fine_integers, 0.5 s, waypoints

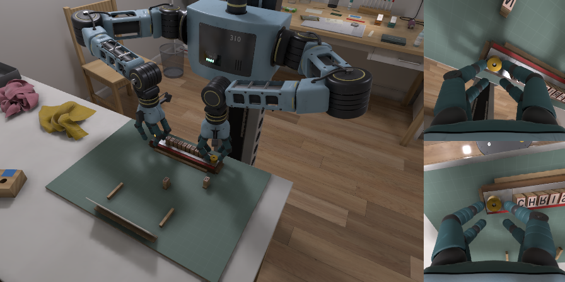R 379 -119 55, 0 0 -100, 13 99 0, 31, tips 18 -23 131, 19 23 131, -19 23 131, -19 -23 131. L 346 87 53, 0 0 -100, 43 -90 0, 22, tips 18 19 131, 19 -19 131, -19 -18 131, -19 18 131. Base. Camera 915 352 659, -67 -32 -66, -46 89 4
37897,-11875,5515,-2105,-31337,-24,3064,1803,-2346,13089,1857,2338,13098,-1857,2341,13077,-1857,-2321,13086,34630,8749,5294,-30630,-6845,54,2163,1839,1876,13085,1857,-1908,13113,-1857,-1790,13081,-1857,1758,13088,0,0,0

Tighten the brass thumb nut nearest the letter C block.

37757,-10753,5215,7370,-30524,-49,559,1891,-958,12796,1857,541,12556,-1857,592,12573,-1857,-602,12583,34622,8707,5259,-30477,-7496,64,200,1840,-1,12320,1857,963,11725,-1857,834,11899,-1857,-896,11894,-1,-12,-1
